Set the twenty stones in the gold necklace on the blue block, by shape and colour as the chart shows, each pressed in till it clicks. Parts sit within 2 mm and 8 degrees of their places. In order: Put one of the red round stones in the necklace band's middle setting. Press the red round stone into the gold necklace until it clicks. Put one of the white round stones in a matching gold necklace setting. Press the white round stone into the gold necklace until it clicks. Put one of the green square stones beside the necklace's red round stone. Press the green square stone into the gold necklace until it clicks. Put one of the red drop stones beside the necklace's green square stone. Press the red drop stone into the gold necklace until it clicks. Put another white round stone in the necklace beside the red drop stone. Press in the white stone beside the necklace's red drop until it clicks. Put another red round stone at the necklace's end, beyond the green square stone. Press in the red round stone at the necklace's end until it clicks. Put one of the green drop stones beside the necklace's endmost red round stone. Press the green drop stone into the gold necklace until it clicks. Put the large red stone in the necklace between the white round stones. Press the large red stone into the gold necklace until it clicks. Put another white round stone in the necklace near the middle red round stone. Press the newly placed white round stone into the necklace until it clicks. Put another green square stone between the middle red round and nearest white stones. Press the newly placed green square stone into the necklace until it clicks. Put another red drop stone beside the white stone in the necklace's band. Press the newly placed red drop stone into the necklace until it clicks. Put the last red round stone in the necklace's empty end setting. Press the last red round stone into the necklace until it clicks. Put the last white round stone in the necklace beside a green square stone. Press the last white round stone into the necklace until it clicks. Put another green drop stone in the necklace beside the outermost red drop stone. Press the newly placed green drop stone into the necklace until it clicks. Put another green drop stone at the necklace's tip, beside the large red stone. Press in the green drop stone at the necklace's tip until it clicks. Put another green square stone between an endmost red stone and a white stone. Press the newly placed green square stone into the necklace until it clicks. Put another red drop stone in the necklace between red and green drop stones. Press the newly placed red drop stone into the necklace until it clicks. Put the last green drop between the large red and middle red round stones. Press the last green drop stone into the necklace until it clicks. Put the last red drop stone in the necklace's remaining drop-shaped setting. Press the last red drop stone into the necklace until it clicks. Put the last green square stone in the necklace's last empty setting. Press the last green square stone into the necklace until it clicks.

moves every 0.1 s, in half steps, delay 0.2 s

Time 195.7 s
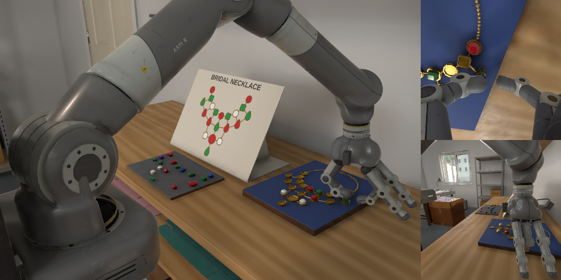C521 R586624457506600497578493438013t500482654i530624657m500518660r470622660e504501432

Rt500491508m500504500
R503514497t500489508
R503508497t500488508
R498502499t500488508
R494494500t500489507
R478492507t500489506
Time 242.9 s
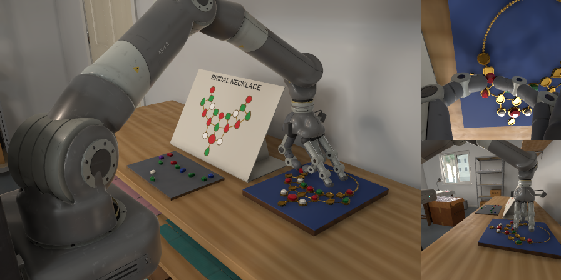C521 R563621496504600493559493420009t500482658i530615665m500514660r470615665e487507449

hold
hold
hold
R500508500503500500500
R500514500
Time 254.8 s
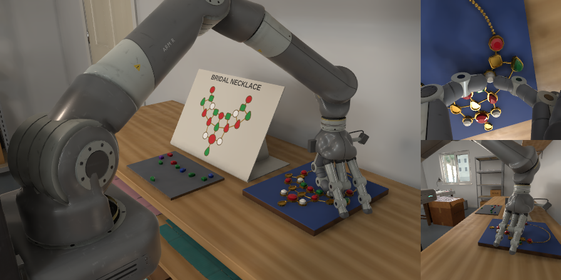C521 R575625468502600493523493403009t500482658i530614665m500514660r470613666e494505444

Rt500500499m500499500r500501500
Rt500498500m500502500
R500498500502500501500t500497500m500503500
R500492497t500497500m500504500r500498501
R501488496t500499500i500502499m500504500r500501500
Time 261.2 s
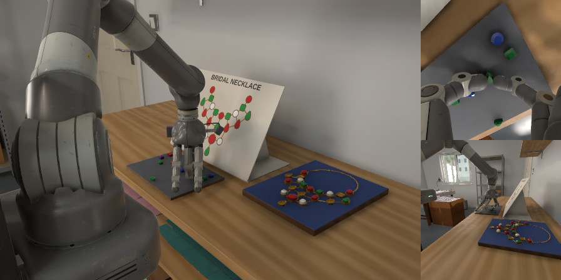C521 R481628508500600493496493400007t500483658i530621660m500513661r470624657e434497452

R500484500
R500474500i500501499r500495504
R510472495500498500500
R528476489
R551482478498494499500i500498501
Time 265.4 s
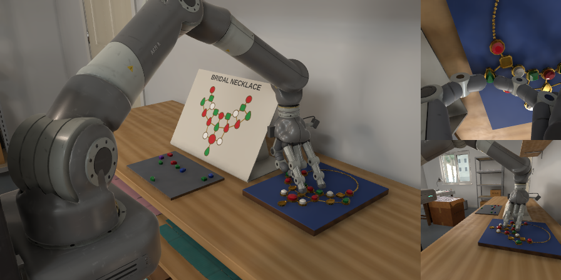C521 R553624498503600494536493407011t500480658i530614665m500515660r470615665e480508453

R513496479i500508494r500508494
R507502485i500505496
R501514493r500503497
R500520500i500502498r500501499
R499522502t500500501
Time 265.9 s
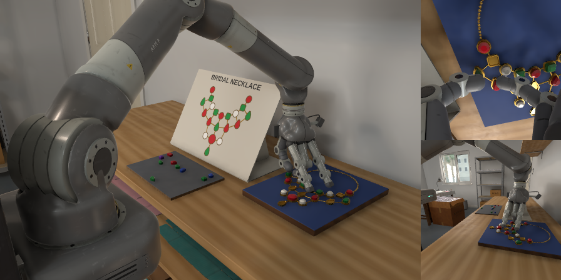C521 R556622494503600494536493407016t500479658i530623659m500518660r470624658e481506451

R500524500
Rt500497504
R500520497
Rt500495507
R501518496
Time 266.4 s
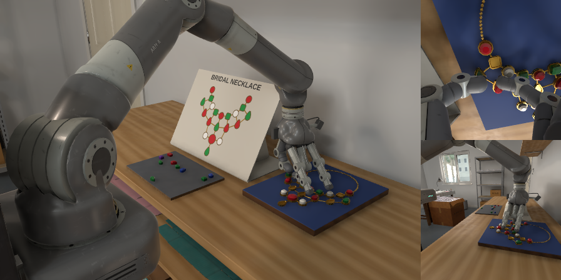C521 R555624494503600495536494407012t500483654i530625657m500518660r470625657e482506451

Rt500494508
R501514496t500493509
R501508496t500492509
R500500497t500492508
R500494497t500492507
R498492487497494500500
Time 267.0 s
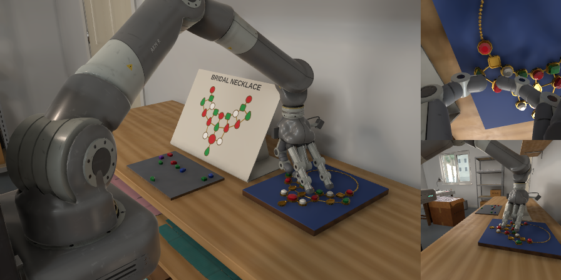C521 R555623494503600495536494407013t500482657i530625657m500518660r470625657e482506451

R492490475497484500500
R474494454500470500500t500497501
R450496444500456500500t500502497
R416496454500450500500t500505495
R390494472500450500500t500505495
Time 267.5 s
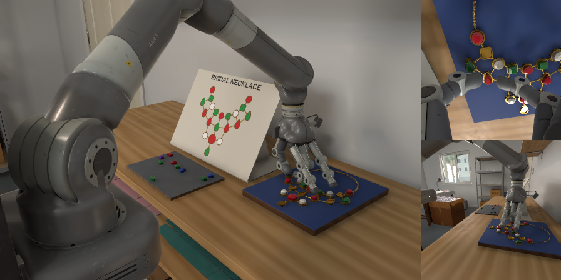C521 R553621488503600494547493412021t500474664i530625657m500518660r470625657e480500448

R376494491498452499500
R371494506497452500500
R372496520497454500500
R376498531499456502500
R378500538499456502500
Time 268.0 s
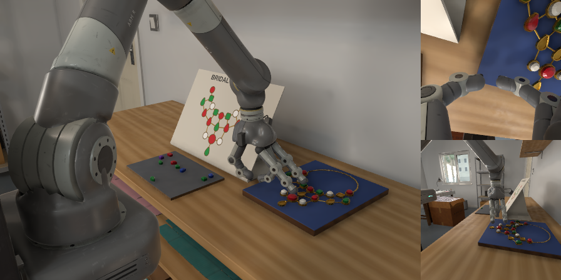C521 R524620482506600497582493444016t500479658i530625657m500518660r470625657e465483438

R381502543499456502500
R382504549499454502500
R383504550499454502500
R382506549500452500500
R384506543502450501500
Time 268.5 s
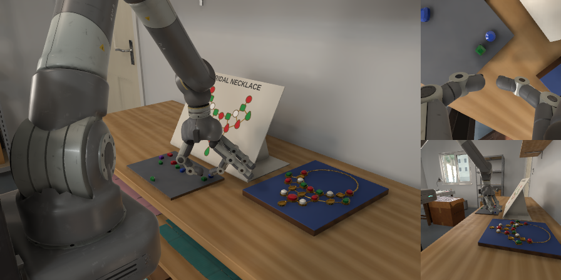C521 R491620493507600499598493484016t500479658i530625657m500518660r470625657e451479436

R391504533500454503500
R404502520500462500500
R426506510500474500500
R448508503502482501500
R476506500
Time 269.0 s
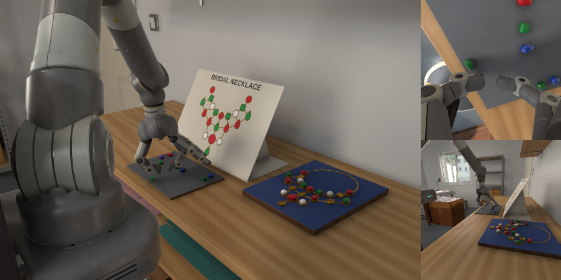C521 R460621503507600502596493527016t500479658i530625657m500518660r470625657e441479436

R493502499
R500500500499500502500
hold
hold
R500510500500506500500
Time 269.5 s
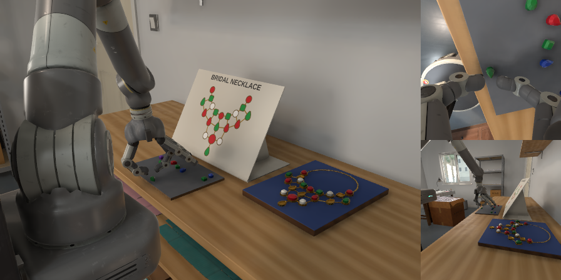C521 R453623503507600502593493535016t500479658i530625657m500518660r470625657e438480437

R500520503500508500500
R500522503500506500500
R500518500
R501514498
R501510498
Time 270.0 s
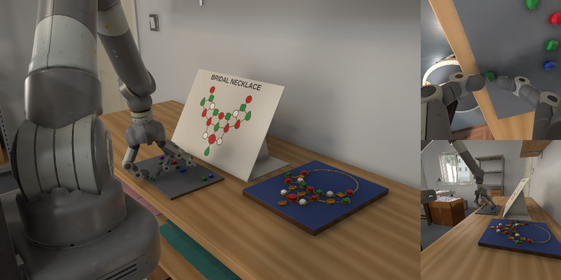C521 R453626504506600502595493531016t500479658i530625657m500518660r470625657e438482439

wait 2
R500500500
hold
Rt500503500m500495500
Rt500504500
Rm500495500
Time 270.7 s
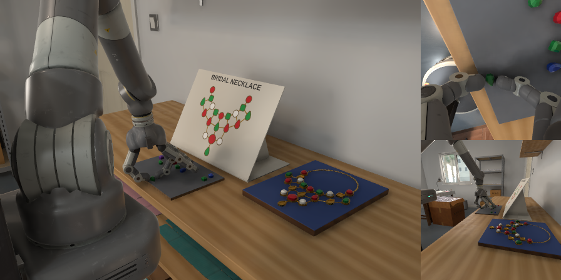C521 R453628504506600502595493531016t500479658i530625657m500518660r470625657e438483440

Rt500504500m500494500
Rt500504500m500494500
Rt500500499i500498502m500497498r500498502
Ri500495504r500495504
R500496500i500494505
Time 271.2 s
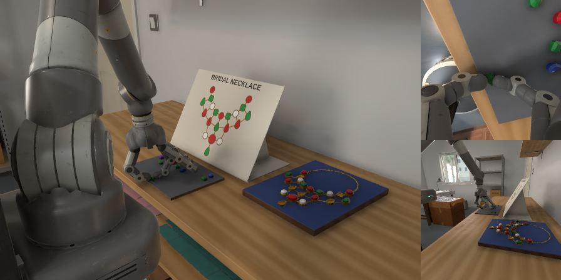C521 R453628504506600502595493531007t500483659i530625657m500513661r470625657e438483440

R500490500m500499499r500496503
R500480500t500502499i500495504m500498500r500495504
R503472497500498500500i500495504r500495504
R518472492500490500500
R537478484500480500500m500498499
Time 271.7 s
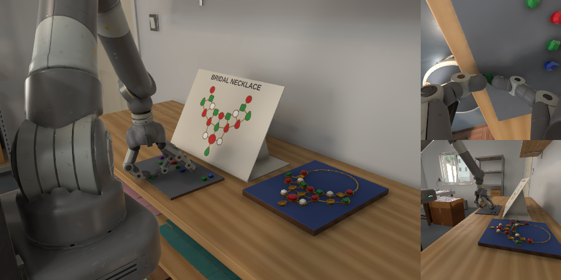C521 R453626504506600502595493531007t500482658i530619662m500512660r470619662e438482439

R560488470500464500500t500502499
R579496457500452500500r500499501
R592496444500444500500
R597494438499440502500
R597492433499440502500
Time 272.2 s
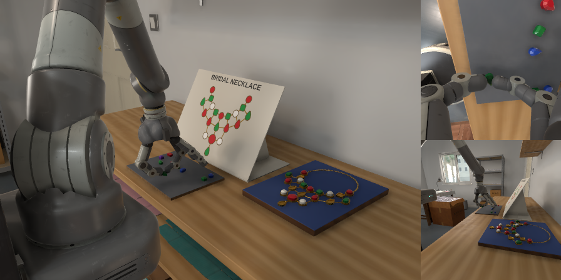C521 R465621497506600504583493555006t500482658i530615665m500512660r470615665e448476433

R595490431500442500500
R594492436500446500500
R594494439500448500500
R599498440499448502500
R603500441499450502500
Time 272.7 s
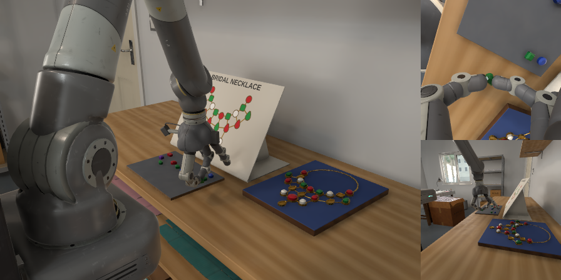C521 R492619480503600507541493591006t500482658i530615665m500512660r470614666e468471420

R606502446500450500500
R610504454500452500500
R606506462498456499500
R601508471498458499500
R585506481500464500500
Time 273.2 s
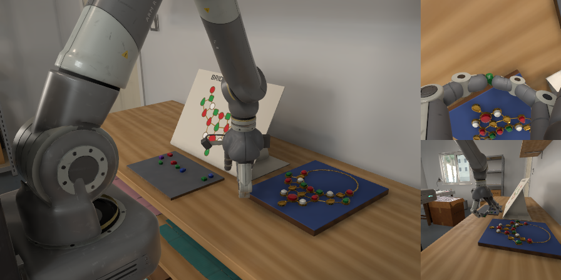C521 R520619465499600507494493600006t500482658i530615665m500512660r470614666e487473409

R564504489500474500500
R541502495501484498500
hold
hold
R500500500
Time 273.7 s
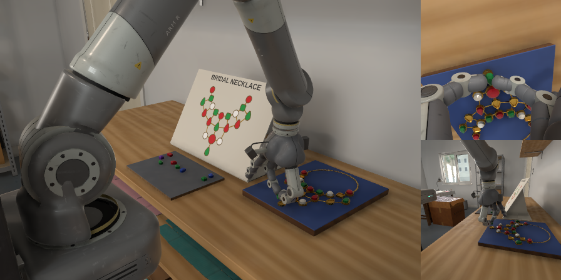C521 R541621460497600506465493593006t500482658i530615665m500512660r470614666e500479404

hold
R500504500
R502510501
R504514501
R504514501
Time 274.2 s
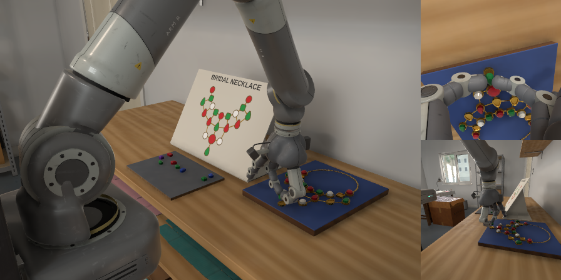C521 R541621460497600507465493593006t500482658i530615665m500512660r470614666e500479405

R502510501
R500508500
R500506500
hold
hold
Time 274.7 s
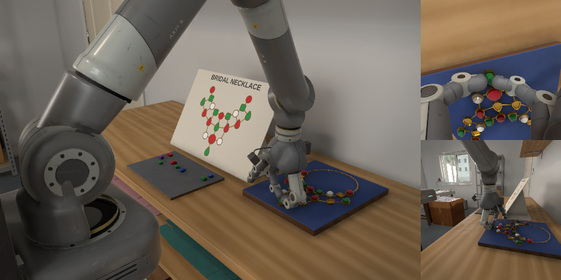C521 R542624460497600506465493593006t500482658i530615665m500512660r470614666e502481406

R500502500t500501500m500498499
Rt500501500m500499500
Rt500498500m500501500
R500500500t500497500m500503500
R499494502t500495500m500505500
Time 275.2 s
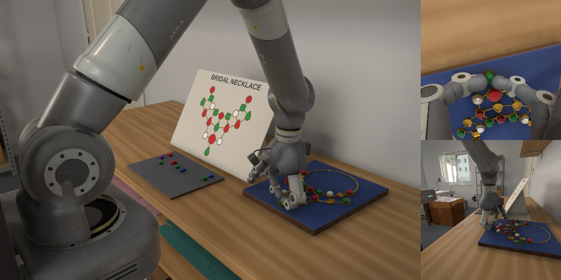C521 R542625460498600507465493593006t500482658i530615665m500512660r470614666e502481406

R497488503t500497500i500501499m500506500r500501499
R497486513t500499500i500505496m500504500r500506496
R493490523t500501500i500508494r500508494
R493498523i500508494r500508493
R494504516i500505495r500506495
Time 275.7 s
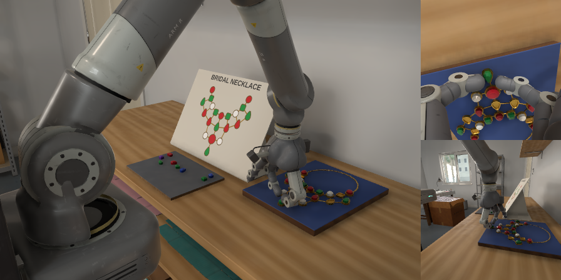C521 R541623461498600507465493593016t500479658i530616664m500517660r470615665e501480406

R499512504i500502498
R501520498i500502498
R501522498i500503497
R500524500t500498503i500505496
Rt500497505
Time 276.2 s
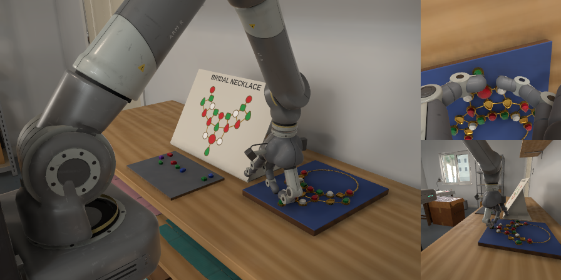C521 R541624464498600506465493593013t500482655i530621661m500518660r470625657e501481408

Rt500495506
Rt500494507i500501499
Rt500494508
Rt500493509
R497512503t500492510
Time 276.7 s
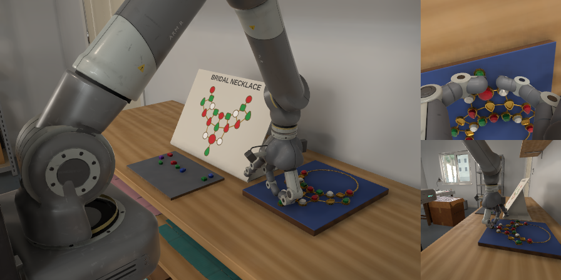C521 R541624464498600506465494594012t500483653i530625657m500518660r470624657e501482409

R499506502
R499500502t500491509
R497496500
R485492495502490501500t500492506
R468490491502480501500
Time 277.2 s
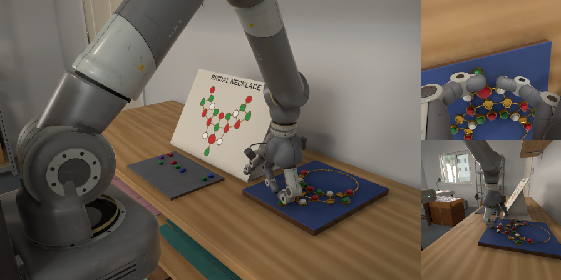C521 R540623465498600506465494593015t500480659i530625657m500518660r470624657e500481408

R444494504502470501500t500496502
R427496527500460500500t500502497
R416496552500456500500t500505495
R412494572500454500500t500506495
R416494583500454500500
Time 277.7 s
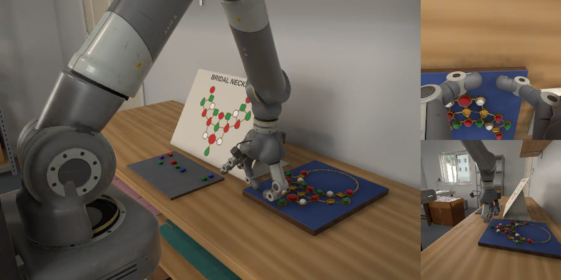C521 R527621468496600506441493581020t500475662i530625657m500518660r470624657e497478407

R419496589499456502500t500502498
R421498590499456502500
R421500590500454500500
R419502589502450501500
R416504586502450501500
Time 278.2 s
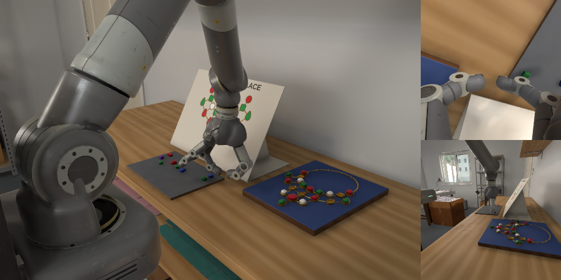C521 R504620491494600502413494548015t500479658i530625657m500518660r470624657e493481419

R416506583502450501500
R413508581500450500500
R418506572501454498500
R428502560503462500500
R445504545502474501500
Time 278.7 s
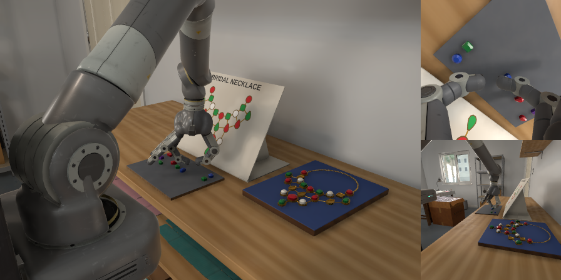C521 R480621514493600499400493502015t500479658i530625657m500518660r470624657e489491435

R464510530500484500500
R481510516
R493502505503498500500
hold
hold
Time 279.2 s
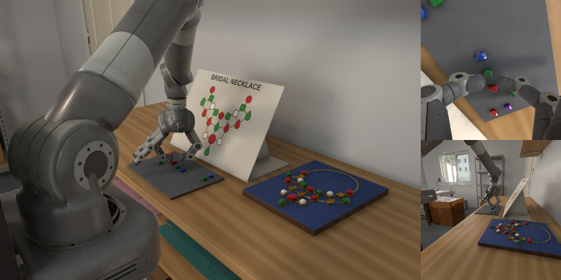C521 R469623524494600498402493484015t500480658i530625657m500518660r470624657e484498444

R503510500
R504518501500502500500
R503522503
R502518501
R500514500
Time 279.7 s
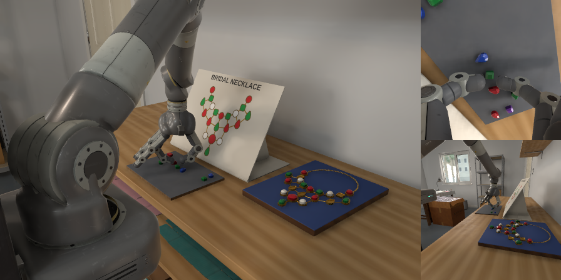C521 R470625524494600499401493484015t500480658i530625657m500518660r470624657e485499444

R498510499
hold
hold
hold
Rt500504500m500495500
hold
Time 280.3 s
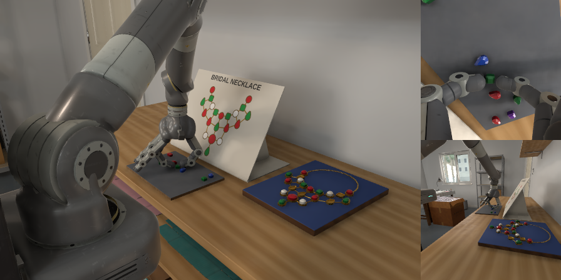C521 R470628524494600499401493484015t500480658i530625657m500518660r470624657e485500446

Rt500505500m500495500
Rt500504500m500494500
Rt500500499m500498498
Ri500497503m500497498r500498502
R500498500i500495504r500496503
R500494500t500502499i500495504m500497499r500496504
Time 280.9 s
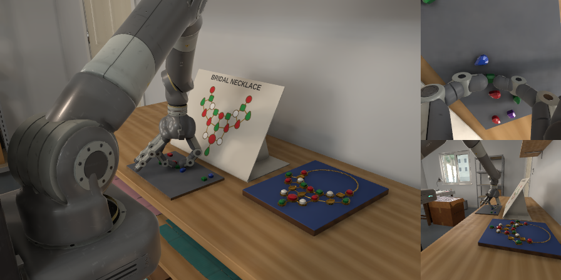C521 R470628524494600499401493484008t500483658i530625657m500514661r470624657e485500446

R500484500r500497503
R501474498499502502500i500495504m500498500r500495504
R509472492499504502500i500495504r500497502
R524476484500506500500m500498499r500499501
R543482468500510500500
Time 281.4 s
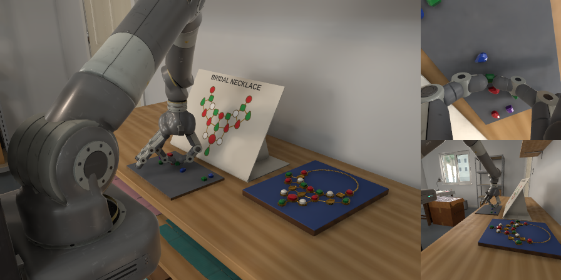C521 R470624524493600499401493485007t500483658i530618663m500513660r470617664e485499445

R562492453500512500500
R579498438500514500500
R592498429500514500500
R598498426499514502500
R599498424499514502500
